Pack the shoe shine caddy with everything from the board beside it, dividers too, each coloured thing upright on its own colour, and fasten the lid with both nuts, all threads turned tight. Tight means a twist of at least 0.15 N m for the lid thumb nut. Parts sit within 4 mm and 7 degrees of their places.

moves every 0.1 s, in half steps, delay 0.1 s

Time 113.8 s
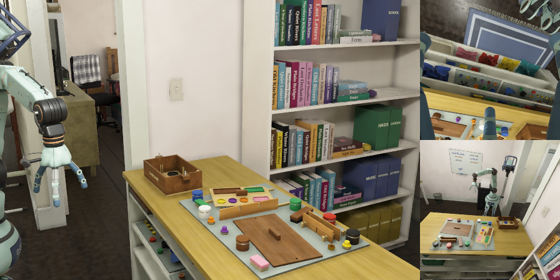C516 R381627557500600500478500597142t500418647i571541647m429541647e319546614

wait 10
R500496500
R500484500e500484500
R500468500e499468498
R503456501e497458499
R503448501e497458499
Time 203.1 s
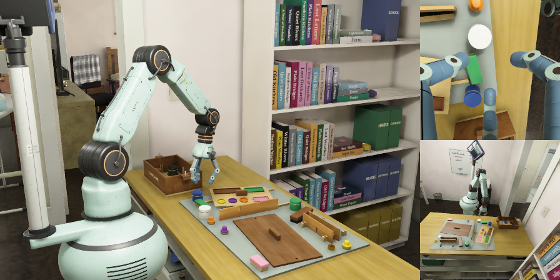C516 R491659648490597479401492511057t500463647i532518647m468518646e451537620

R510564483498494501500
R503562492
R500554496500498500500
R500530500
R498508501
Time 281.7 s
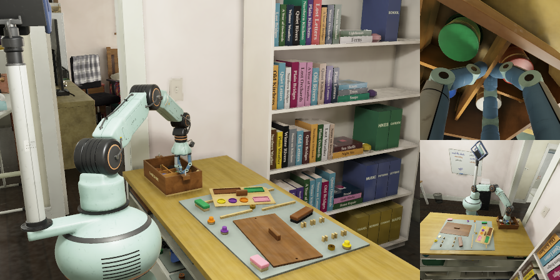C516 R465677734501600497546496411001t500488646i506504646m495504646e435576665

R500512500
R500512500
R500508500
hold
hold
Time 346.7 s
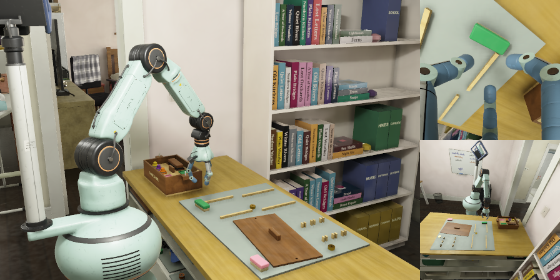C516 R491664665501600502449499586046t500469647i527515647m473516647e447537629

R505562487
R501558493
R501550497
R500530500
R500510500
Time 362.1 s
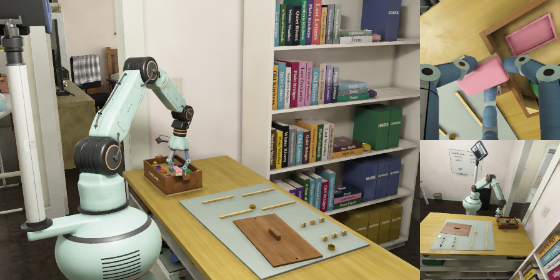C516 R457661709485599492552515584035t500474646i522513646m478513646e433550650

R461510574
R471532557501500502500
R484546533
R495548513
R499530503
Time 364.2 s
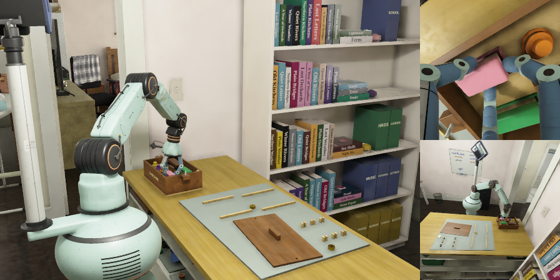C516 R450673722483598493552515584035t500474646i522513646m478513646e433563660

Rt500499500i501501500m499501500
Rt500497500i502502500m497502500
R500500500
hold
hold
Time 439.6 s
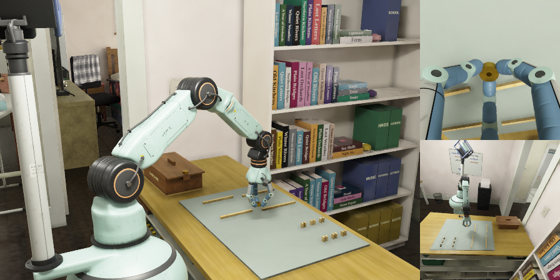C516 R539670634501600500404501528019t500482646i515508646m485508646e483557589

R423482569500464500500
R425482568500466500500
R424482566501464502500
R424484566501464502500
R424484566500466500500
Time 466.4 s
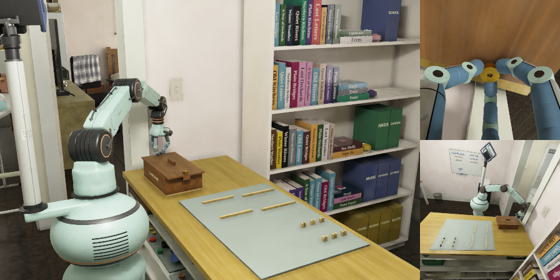C516 R434665776500600501400500493018t500483646i515507646m485510646e412573696

R500500500500608500500m510491494
R501498502500610500500
R501498502500610500500
R501500502500608500500
R503500501500608500500
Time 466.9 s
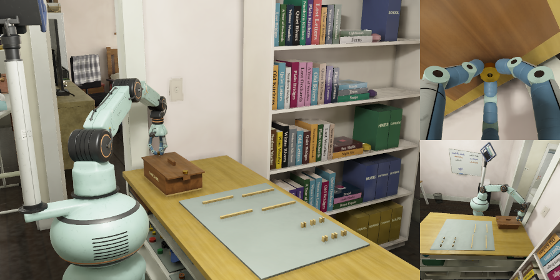C516 R434665776500600500441500581018t500483646i515508646m485509646e412574696

R503498501500610500500
R503498501500610500500i488497494
R502500499500608500500
R502498499500608500500
R502498499500610500500
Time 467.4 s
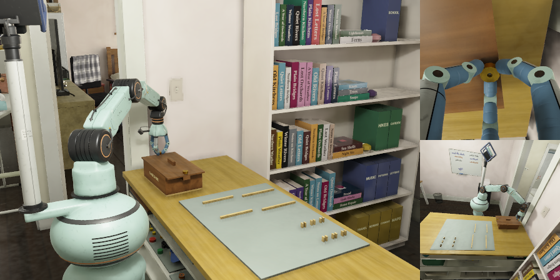C516 R434665776500600500538500592019t500483646i515508646m485509646e412574696

R502498499500610500500
R502498499500610500500
R502498499500608500500
R502498499502610499500
R502498499502608499500
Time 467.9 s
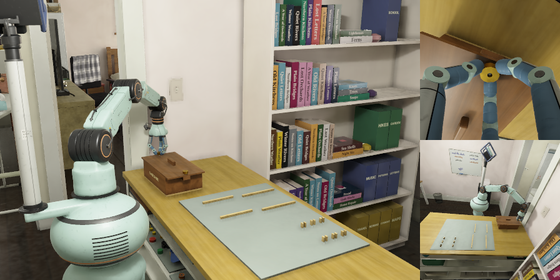C516 R434665776500600500599500514018t500483646i515508646m485509646e412574696

R501498497500608500500
R501498497500610500500
R501498497500610500500
R501498497500608500500
R500498500500610500500t500507497i490498496m508493496
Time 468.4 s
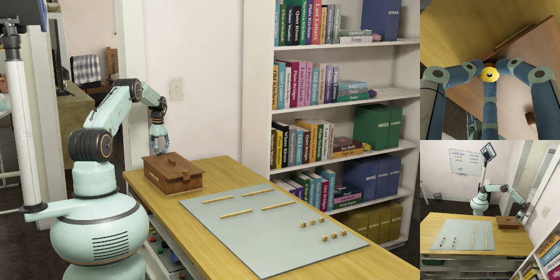C516 R434665776500600501565500424018t500483647i515508646m485509646e412574696

R500498500500610500500t500503499i496499499m503497499
R499498498500604500500t500499500i501500500m499500500
R499498498500566500500t500497500i503501500m498501500
R500500500500512500500t500495500i504502500m496502500
R500500500500458500500
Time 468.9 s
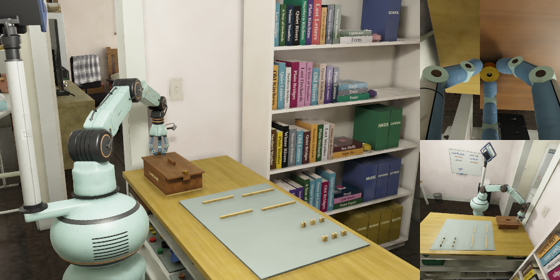C516 R434664776500600501502501400024t500480647i517509646m482510647e412573696

R500500500500416500500i502502500
R500500500500396500500i502502500
R500500500500392500500
R500500500500390500500
R500500500500392500500
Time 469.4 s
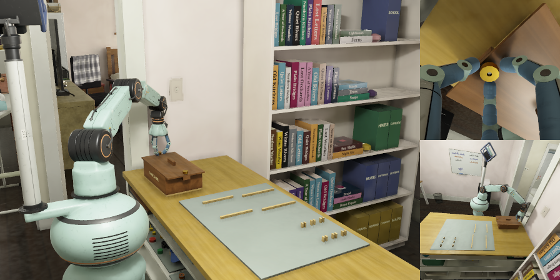C516 R434664776500600501580500441030t500477647i520511646m480511647e412574696

R500500500500390500500
R500500500500390500500
R500500500500390500500
R500500500500390500500
R500500500500392500500
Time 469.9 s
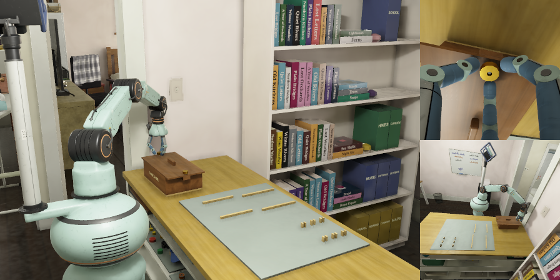C516 R434664776500600501588500547030t500477647i520512646m480511647e412574696

R500500500500390500500
R500500500500392500500
R500500500500390500500
R500500500500392500500
R500500500500390500500
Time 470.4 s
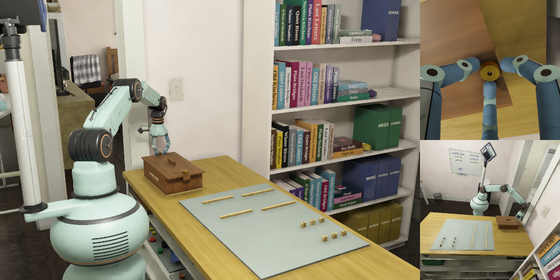C516 R434664776500600501506499600030t500477647i520512646m480511647e412574696

R500500500500390500500
R500500500500390500500
R500500500500392500500
R500500500500390500500
R500500500500392500500
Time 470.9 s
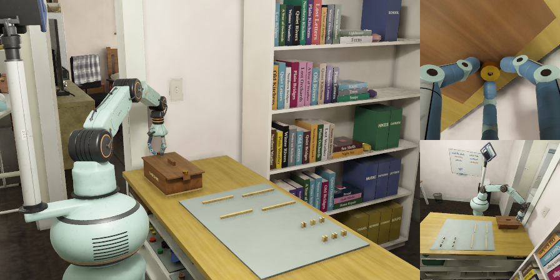C516 R434664776500600501424499565030t500477647i520512646m480511647e412574696

R500500500500390500500
R500500500500392500500
R500500500502390499500
R500500500502392499500
R500500500499392498500t500501500m502499499
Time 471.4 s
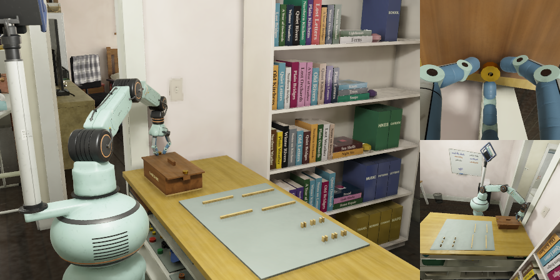C516 R434664776500600501405500468030t500477647i520512646m480511647e412573696

R500500500499392498500t500504498i495498498m506497497
R500500500500396500500t500502500i498499500m501499500
R500500500500432500500
R500500500500474500500t500499501m498501501
R500500500
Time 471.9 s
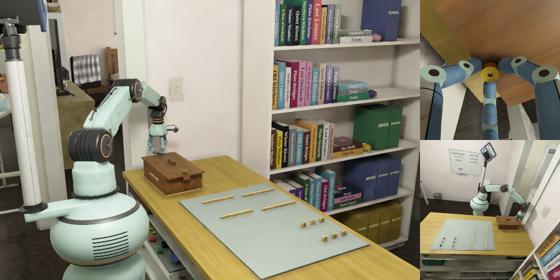C516 R434664776500600500449500414026t500479647i518511646m481510647e412574696

hold
Rt500505500i496498500m504498500
R499500498500504500500
R499502498500512500500t500506500i496498500m505498500
R500502500500548500500t500500499i496497500m501500500
R500502500500586500500t500504498i497498499m503498498
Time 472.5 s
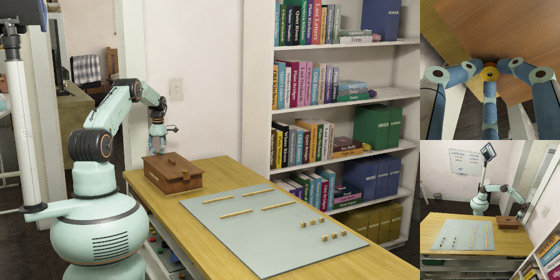C516 R434664776500600501442501419021t500482648i516509647m484510647e412574696

R500502500500604500500t500507497i493496496m507495496
R500502500500608500500t500510496i490495494m511492494
R500500500500608500500t500510496i489494494m512492494
R500500500500610500500m511492494
R500500500500608500500i489495495
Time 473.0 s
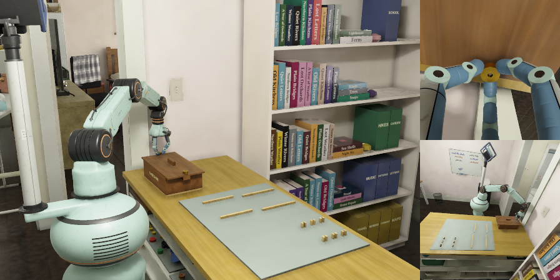C516 R434665776500600500400500503019t500483647i515508646m485509646e412574696

R500500500500608500500
R500500500500610500500
R500500500500608500500
R501500502500608500500
R501500502501608502500
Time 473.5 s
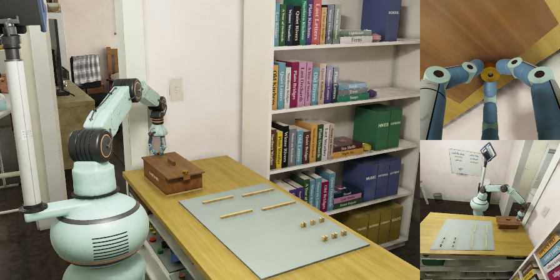C516 R434665776500600500450500586019t500483647i515508646m485509646e412574696

R500500500501610502500
R500500500500610500500
R501500502500610500500
R503500501500608500500
R502500499500608500500
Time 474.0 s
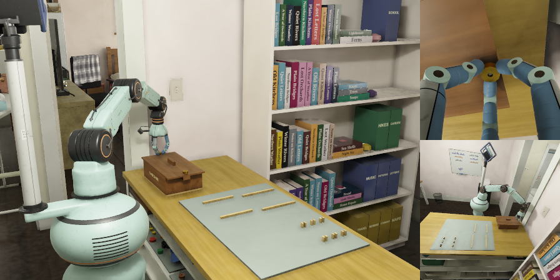C516 R434665776500600500557500582019t500483647i515508646m485509646e412574696

R502500499500610500500
R502500499500610500500
R502500499500610500500i488496494m510492495
R502500499500610500500
R502500499500608500500
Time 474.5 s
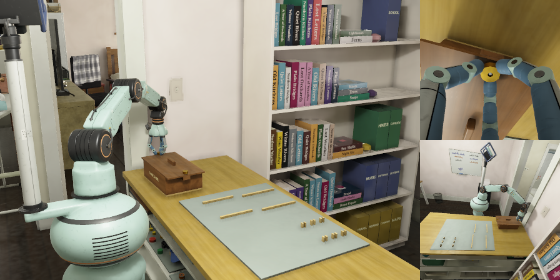C516 R434665776500600501600500494019t500483647i515508646m485509646e412574696

R502498499500606500500
R502498499500608500500
R501500497500610500500
R501500497500608500500t500508497i491496496m508494496
R499498498498610501500t500503499i497498499m503498499
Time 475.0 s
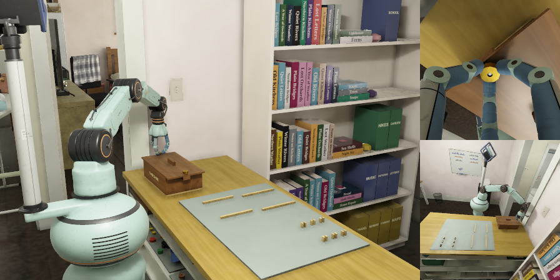C516 R434665776500600501556501417019t500483647i514509646m484508647e412573696

R499498498498602501500t500499500i501500500m499501500
R500500500499564498500t500497500i502502500m497502500
R500500500499516498500t500495500i504503500m496502500
R500500500500458500500t500495499i505504499m496503499
R500500500500414500500t500497499i503502500m498502500
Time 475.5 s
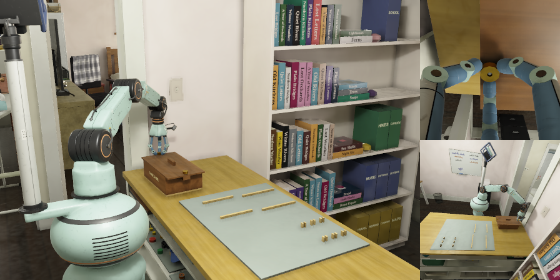C516 R434665776500600500514500401028t500477647i518511646m481511647e412574696

R500500500500394500500i502501500m499501500
R500500500500390500500
R500500500500390500500
R500500500500392500500
R500500500500390500500
